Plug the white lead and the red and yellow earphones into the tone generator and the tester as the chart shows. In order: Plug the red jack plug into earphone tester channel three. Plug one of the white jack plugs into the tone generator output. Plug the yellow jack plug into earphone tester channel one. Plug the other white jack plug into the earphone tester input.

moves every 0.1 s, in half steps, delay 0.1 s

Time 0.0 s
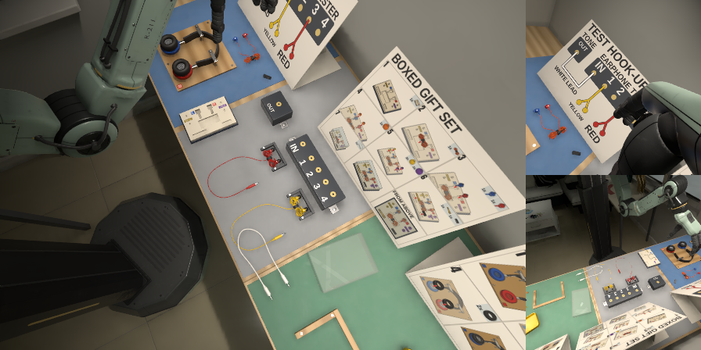C573 R486617375500600500566500575115t519487648i527625649m505626650r484626645e416609304

hold
Rm500498500
Ri497500500m500477498r500488501
Ri495500500m501448482r500451492
Ri493500499m502435455r502429465
Rm502452449r503439437
Rm502478463r503470444
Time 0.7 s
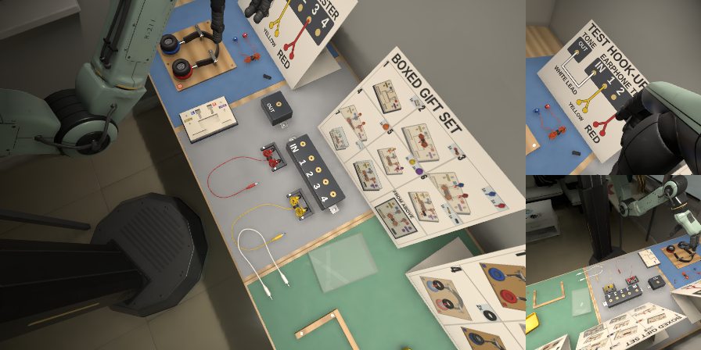C573 R486617375500600500566500575087t519487648i521623649m506564620r484564626e416609304

Rm501495485
Rm501498492r500500491
Ri499500500m500500494
R501502496502504500500t500503501i500497500
R500506488504512503500t500507501i500494500r500500499
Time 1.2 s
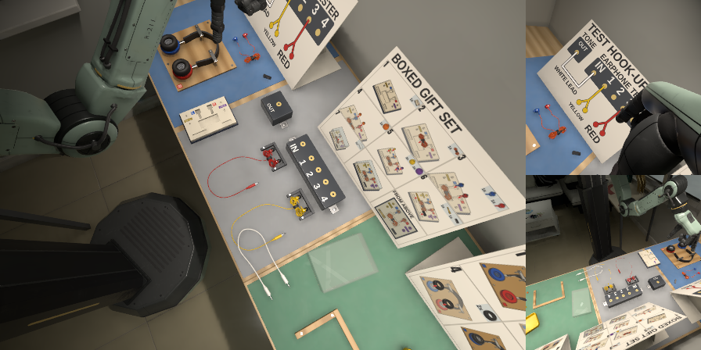C573 R486617375500600500567500575080t520487647i520620650m508552590r486548580e416609304

R499514476506522503500t500510501i500491500
R501522464508530503500t500511501i500491500
R500530454507534505500t500510500i500490500
R499532445507536505500t500511500i500489498
R500534441507538505500t500510500i500489492
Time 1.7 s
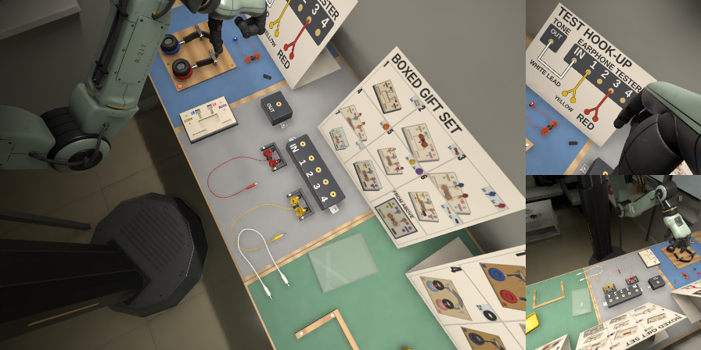C573 R486622366497600507583498555059t520502649i520606650m508553590r486548580e411614298

R500536441507538505500t500509497i501489486
R498536441508536503500t500509491i502491483
R498536441508536503500t501510485i502491488
R500536443508536503500t502510482i502491494
R500536443506536503500t502509488i502490499
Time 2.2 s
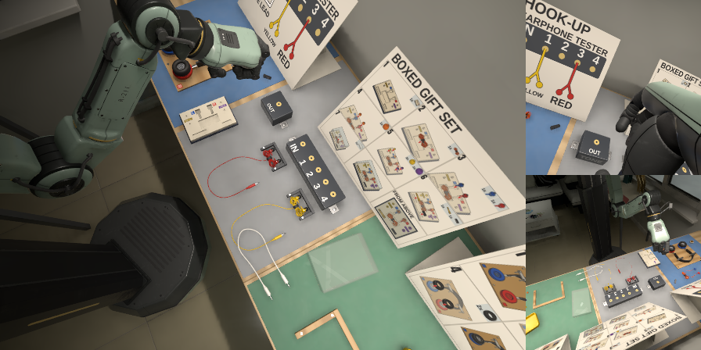C573 R485632350498599517598499522033t521518638i522588631m508553590r486548580e400621287

R498536441506538503500t501509494i501490500
R498538441508538503500t500509498i500495500
R498536443508536503500t500508500i500496500
R498536443506536501500
R498536443506536501500t500501500
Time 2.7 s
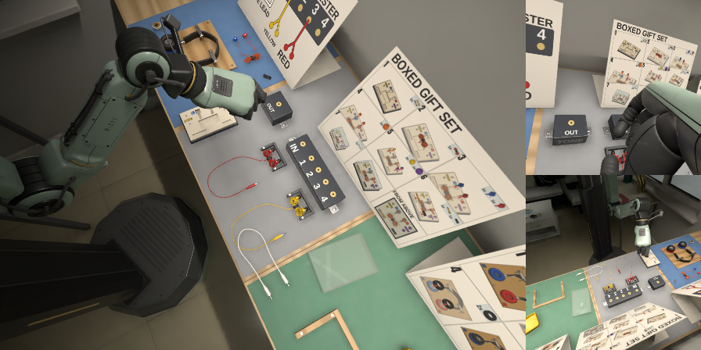C573 R485642334502597525599501487015t522532629i523578631m508553589r486548580e390626278

R498536443506538499500t500501500
R498536441506538499500t500502500
R498536443506536499500t500504500
R500536443506536497500t500502499i500497499
R498536443507536495500i500499500
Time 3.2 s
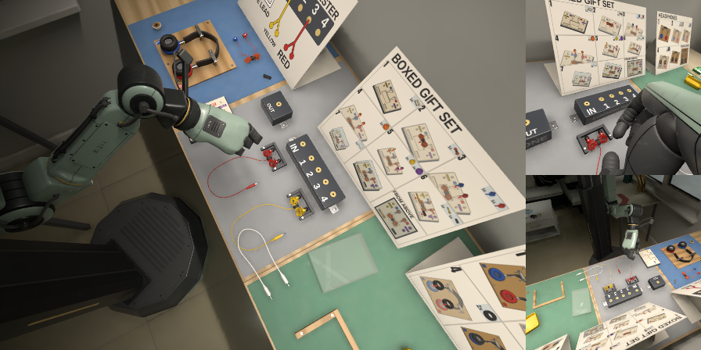C573 R484652318513595529588502453011t522535629i523577631m508553589r486548580e380628271

R498536443505536495500t500500499i500499499
R498536443505536495500t500501500i500501500
R497536445505536493500
R495536445505536491500
R497534445505534491500
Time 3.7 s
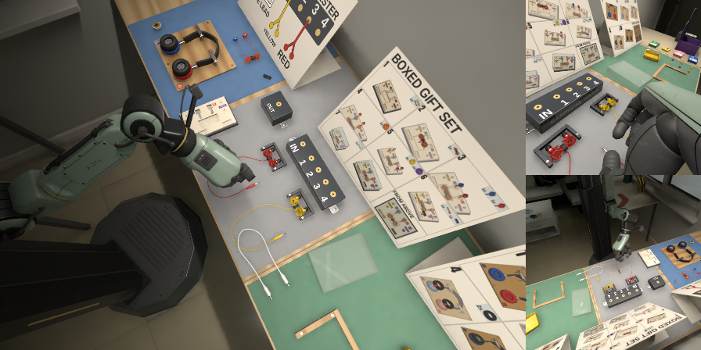C573 R484662302528592528567502426009t522536628i524576630m508553589r486548580e372628266

R497532449506532489500
R497526461504528488500
R498518473503520490500
R498510486503512494500
hold
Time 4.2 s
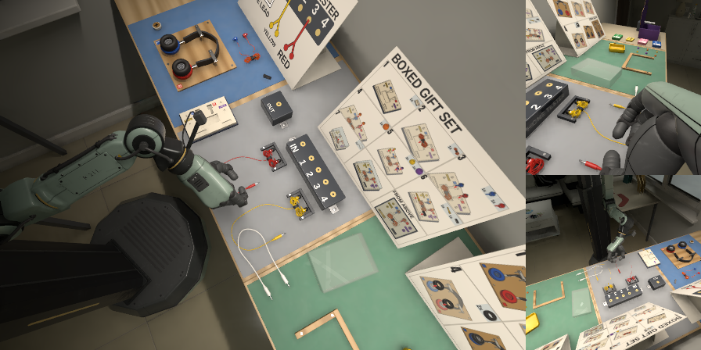C573 R484668291543587523547500412009t522536628i524576630m508553589r486548580e366628263

hold
hold
R500506500
R500520500e500518500
R500534500e500536500
R500544500e500544500
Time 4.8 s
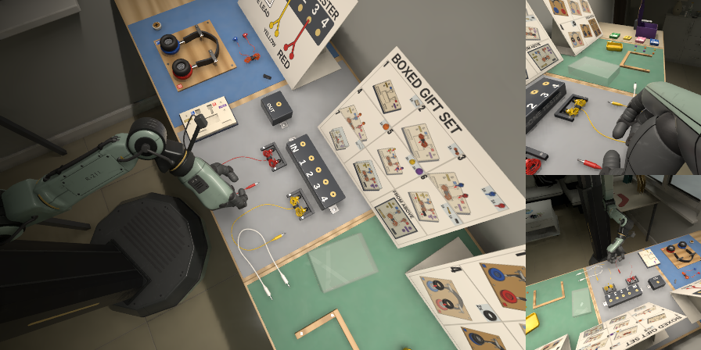C573 R484672291544587523546500411009t522536628i524576630m508553589r486548580e366629263

R500544500e500542500
R500538500e500542500
R500522500e502532500
hold
hold
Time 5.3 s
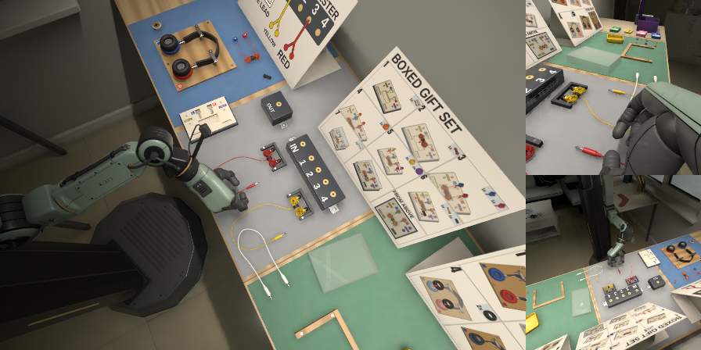C573 R484681291544587523546500411009t522536628i524576630m508553589r486548580e366641263

hold
hold
R507506505
R515512508
R521514511
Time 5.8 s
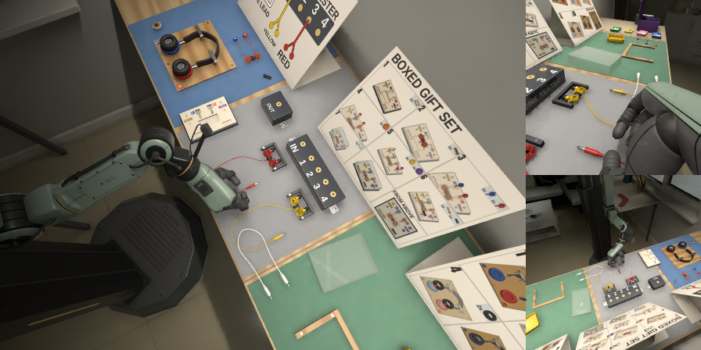C573 R485682291544587523546500411009t522536628i524576630m508553589r486548580e367641263

R521514511
R517514510
R515516508
R511520506
R508522503
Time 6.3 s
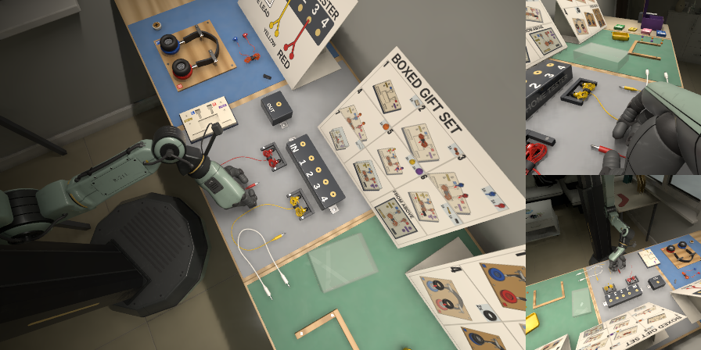C573 R490686294544587523546500411009t522536628i524576630m508553589r486548580e372641266

R504516503
R502510502
hold
R498502500498500500500
hold
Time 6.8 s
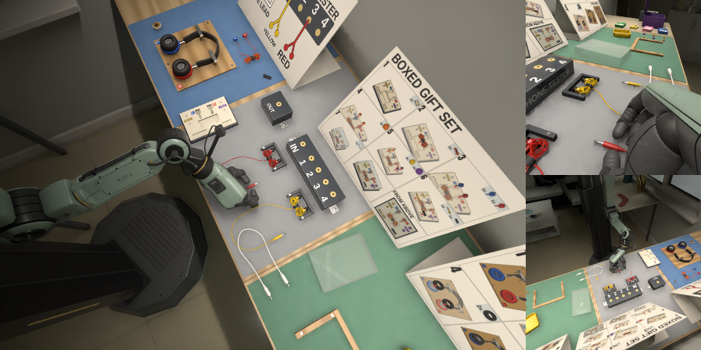C573 R491689295544587523546500411009t522537628i524576630m508553589r486548580e373641267

hold
Rt500501500i500498500
Rt499504500i500495500
hold
Ri500495500
Ri501495500
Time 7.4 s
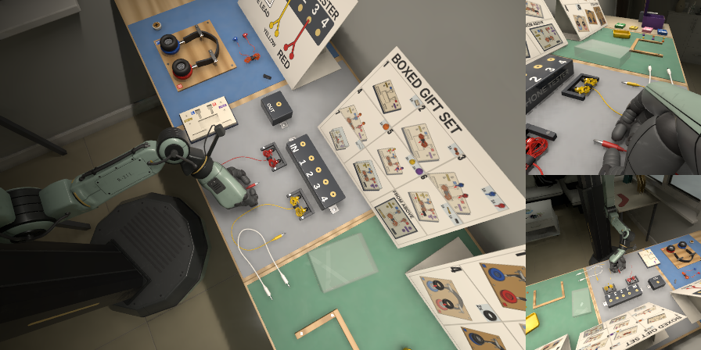C573 R491689295544587522546500411004t523539628i524572631m508552589r486548580e373641267

Ri501495500
Rt500503500i501495500
Rt500504500i501495500
Ri500495500
Rt499504500
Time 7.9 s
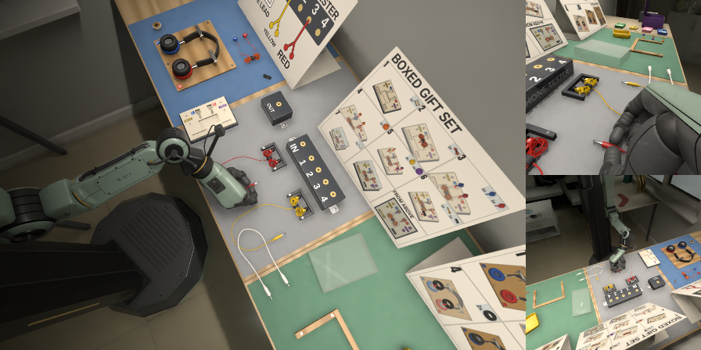C573 R491689295544587522546500411000t523542628i525565631m508553589r486548580e373641267

Rt499500500i500499500
Rt500502499i501497498m500500499r500500499
Rt500503498m500500497r500500497
Rt500504498i501496497m500500496r500500496
Rm500500496
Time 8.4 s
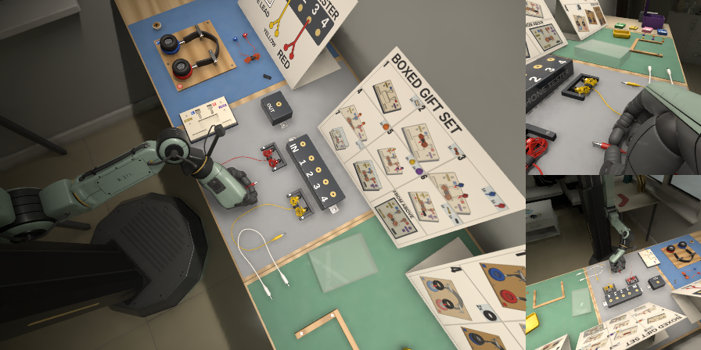C573 R491689294544587522546500411000t523543628i525564631m508553588r486548578e373641266

R502500500t500505498i500495497m500500496r500500497
R502494500t500506498m500500496r500500497
R504484499500498498500i501494497m500500496r500500497
R506474499497492496500t501504499i501496498m500500496r500501497
R508466501491488493500t501503499r500501497
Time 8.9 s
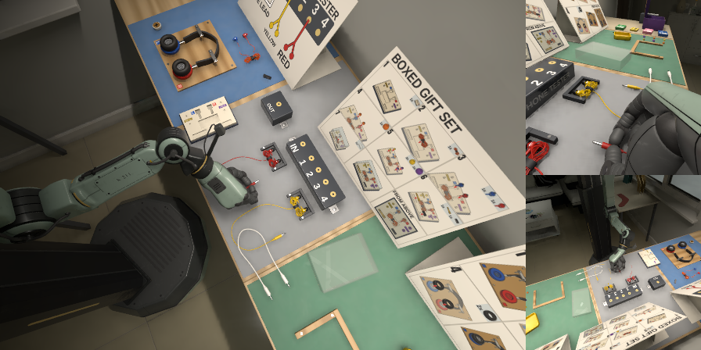C573 R491687294544587522547499412000t522543628i525563631m508553581r487548573e373641266

R510462501485482492500r500501498
R510464501478476495500i500497498r500501499
R512466502474474497500
R514466502472476496500t501504498i501496498m500501499
R518468502470478496500t501505498i501495498m500501498r500501499
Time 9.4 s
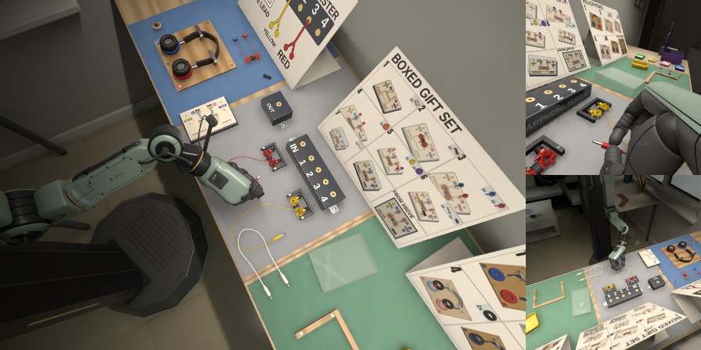C573 R494677294544588515563481425000t522543629i525563631m508553579r486550570e371641266

R522470503470478496500i501495497r500501498
R525472505470478498500t501506497i501494497m500500498
R528474504470480498500t501507496i501494496r500501498
R530478504470482500500
R530482502470482500500
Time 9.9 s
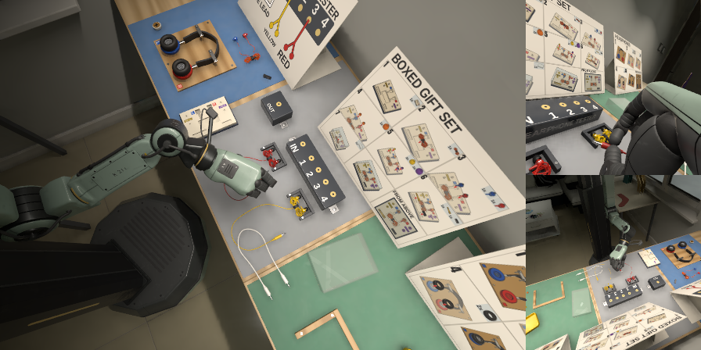C573 R501669294544590497576461448000t523543629i525563631m508554577r486551568e374641267

R532484504470482500500t501507497
R534484505468484500500
R534486505467484502500
R534488505467484504500
R534488503467486504500
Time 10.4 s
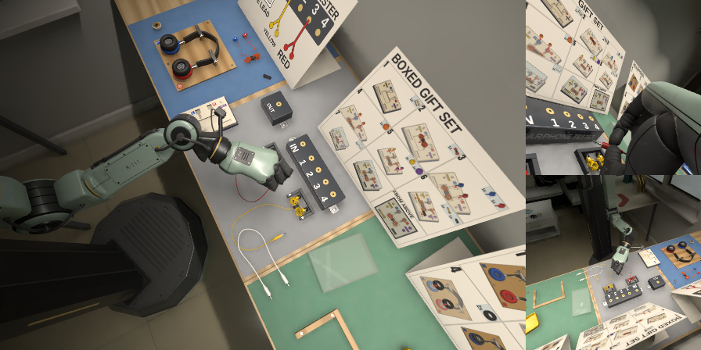C573 R510665294544587477584451475000t523543629i525563631m508553576r486552568e381640271

R534488503467486502500
R534490505467486504500
R536490505467486504500
R536490505469486504500t501506497i501495497m500501499
R536492505469488506500t501507497i501494497
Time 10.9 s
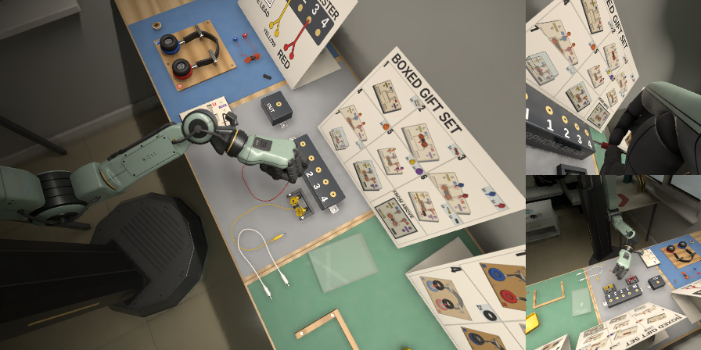C573 R520662294545578456587451503000t523543629i525563631m508554576r486552568e390638275

R536494505467488506500
R536496505467488506500t501506497i501495497
R536500503469488508500t501507497i501494497
R534502503468488510500t501506497
R534504505468488510500t501507497
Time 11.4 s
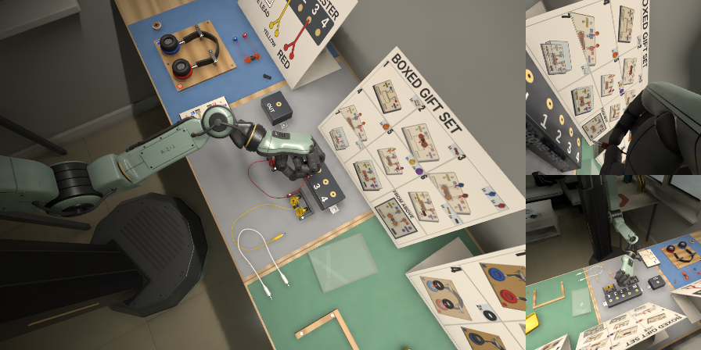C573 R530660294546565439589463527000t522543629i525563631m508554575r486552568e399636279

R536508505468488510500t501507496i501494496
R534512503468490510500t501506497i501494497
R534516503468490512500t501507496i501494496
R532518504470488514500
R530516502470488514500
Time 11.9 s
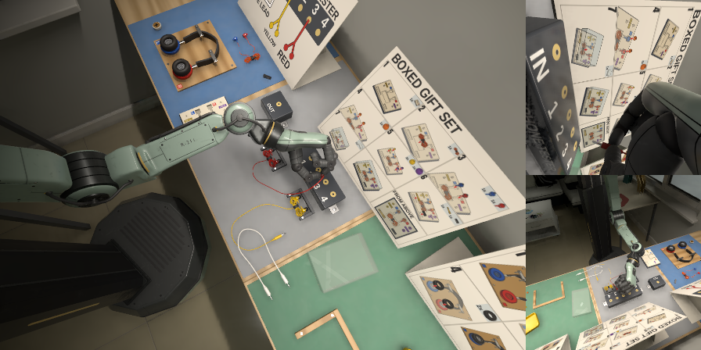C573 R540663295546548426588484544000t522543629i525563631m508554575r486552568e409631284

R526514501474490511500
R520512503483492508500
R510506501491496505500
Rt501506497i501495497
Rt501504498i501497498
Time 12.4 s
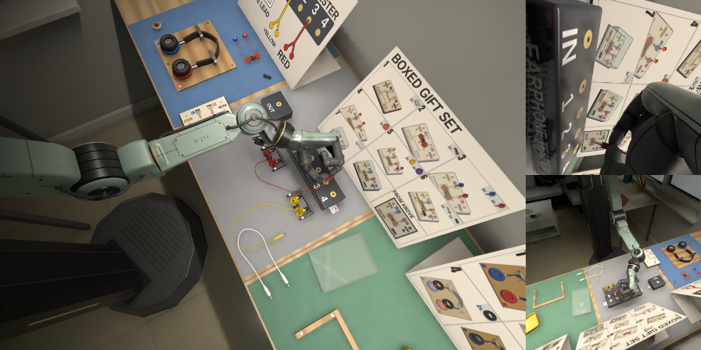C573 R545665295547538421586500551000t522543629i525563631m508554575r486552568e416628287

Rt500503498m500499502r500499501
R500502500m500499503r500499502
R502512500
R504520501i500497499m500500502r500500502
R504520503
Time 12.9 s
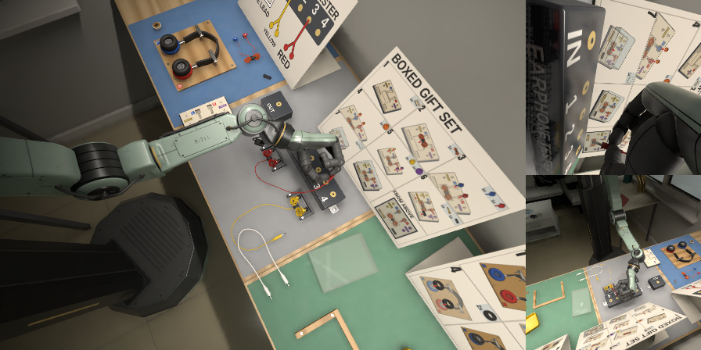C573 R545667295548539421586500552000t522543628i525563631m508553578r486551569e416628287

R502514502
R500512500
R498510500
R498508500
R500508500
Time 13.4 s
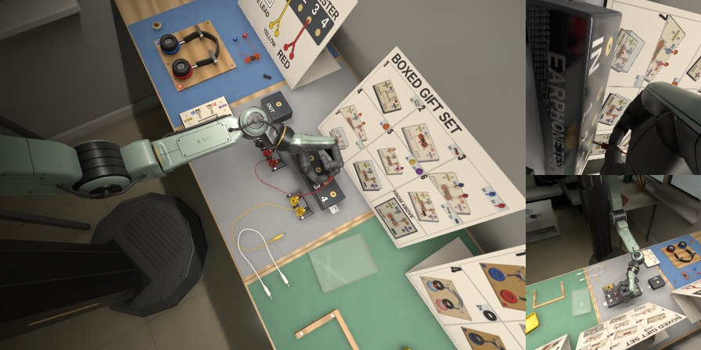C573 R546671295548539421586500551000t522543628i525563631m508554579r486551570e417627287

R500506500
R498504500
R496506499
hold
R498504500
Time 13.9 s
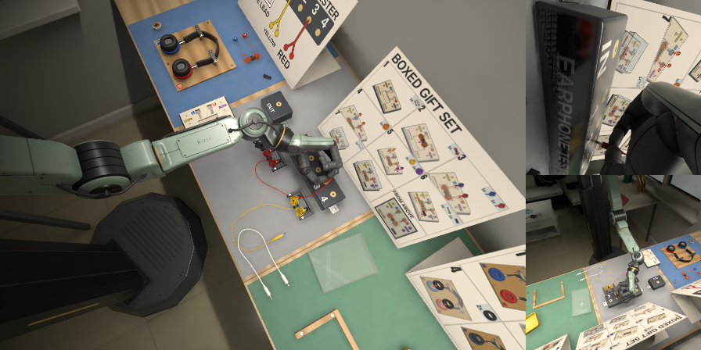C573 R545672295548539421586499552000t522543628i525563631m508554579r486551570e417627287

Rt501505498i501496498
Ri501495497m500500499r500500499
Rt501506498m500500498r500500498
Rt501506497i501494496
Rt502509496i502492495
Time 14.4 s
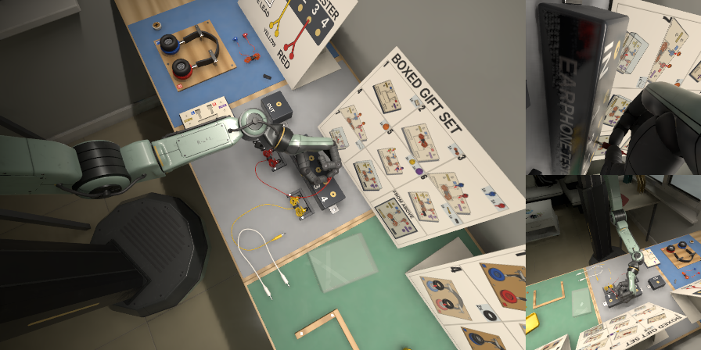C573 R545672295548539421586499552000t522543629i525563631m508554578r486551569e417627287

R500502500t503515492i503486491m500500501
R500504500t504520489i504481487m500500501
R498508500m500500499
R498512500t504520488i504480486r500501499
R498514500t504520488
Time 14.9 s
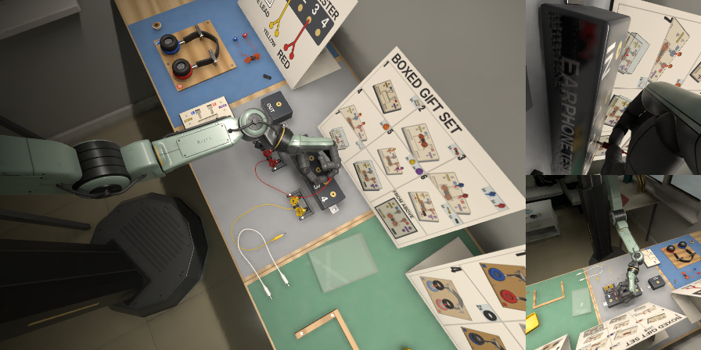C573 R545673295548539421586499552000t522544629i525564632m508554578r486551568e417627287

R500514500
R498516500
R498518500
R500520500
R500518498
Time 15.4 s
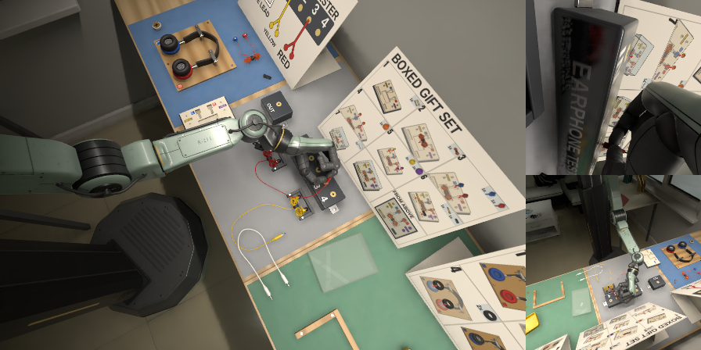C573 R545675295548539421586499552000t521545628i525564632m508554576r486552568e418626288

R498512500
hold
R498512500500500502500
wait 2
R498508500t504514492i503485490
R498504500t501504498i501495498
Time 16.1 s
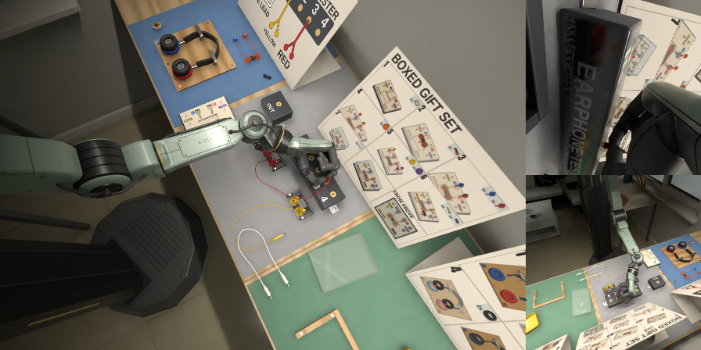C573 R545675295548539421586499552000t521544629i525563632m508553576r486552568e418626288

R498502500t500499500i500501500
hold
Rt500499500i500501500
Rt500498500i500501500
R497496504t500496500i499504500
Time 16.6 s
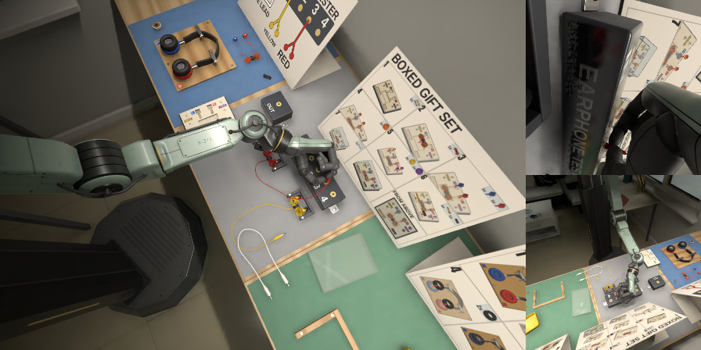C573 R545676295548539421586500552000t521544629i525565632m508553576r486552568e418626288

R492490511500500498500t501493500i499510499m500499504r500498504
R485478518507500493500t501491501i498513499m500499508r500497507
R481470522516500488500i499509499m500498509r500497508
R479462519522504485500t500497500m500500507r500499507
R480460511528510484500t501500500m500500505r500500505
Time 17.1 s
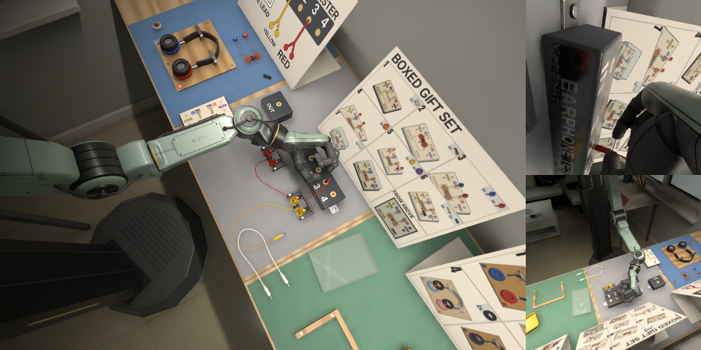C573 R542672299550541424585493551011t522534629i523577631m508552583r486549574e414629287

R483458506530514484500t500501499m500501504
R483458504530514484500r500500502
R480456499530514484500t500501500
R477460491530514484500
R478464483528514486500
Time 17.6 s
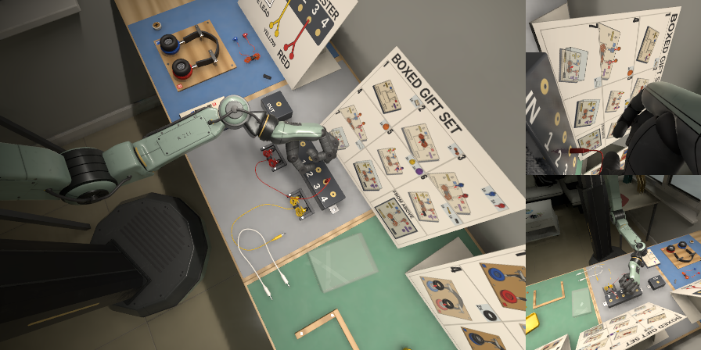C573 R537661301549555432587466535011t522535629i523578631m508552589r486549579e407632285

R477472473528516488500
R479480465530518488500
R479488461528520490500
R480492457528520490500
R480494457528520490500
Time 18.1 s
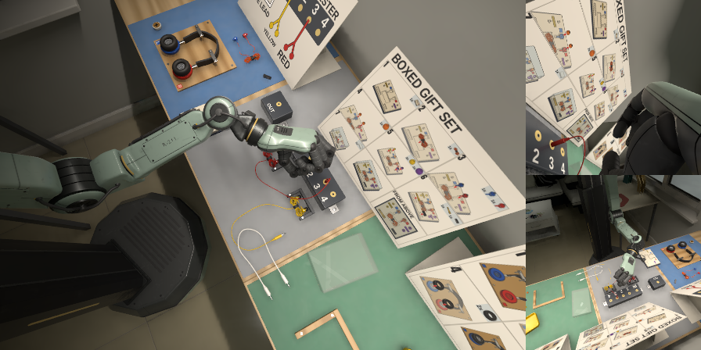C573 R531654294547567442585449509011t522535629i523578631m508553589r486549579e401635281

R482494457527522492500
R482496457527522492500
R482496457528522490500
R480498457528522490500
R480502457525522491500
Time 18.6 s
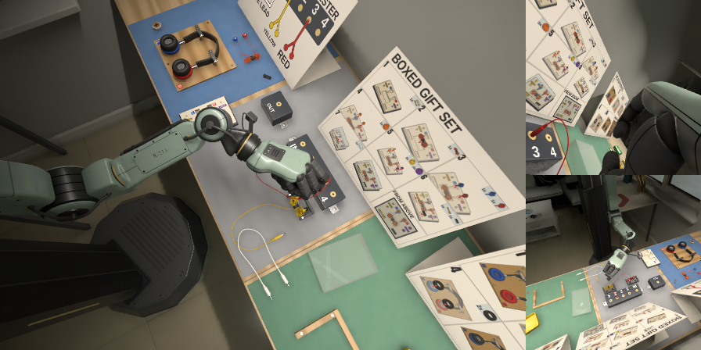C573 R525653282544577453578442478011t522535629i523578631m508553589r486549579e396637277

R480504457525524491500
R479508459525524491500
R479512459525524491500
R481516461525526493500
R481518463525526493500
